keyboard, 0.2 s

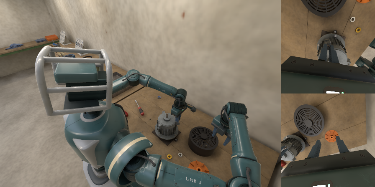R 347 617 372, -1 100 1, 51 1 -86, 50. L 188 688 574, 0 100 0, -73 0 -68, 9. Base. Camera 869, -6 61 79, 100 10 0

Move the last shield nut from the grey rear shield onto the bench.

L> x9
